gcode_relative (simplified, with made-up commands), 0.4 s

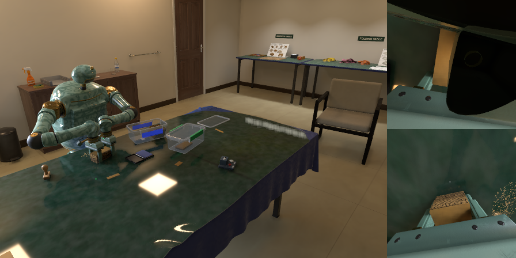R 484 -220 13, 0 -1 -100, -100 0 0, 64. L 485 -120 13, 0 -1 -100, -100 1 0, 64. Base. Camera 1783 -1126 800, -50 78 -38, 84 54 -1

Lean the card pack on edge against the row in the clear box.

T1 G91 G1 X0.0 Y-0.9 Z-0.6 A0.0 B0.0 C0.0 S54.0
T2 G91 G1 X-0.8 Y-0.2 Z0.5 A0.0 B0.0 C0.0 S83.9
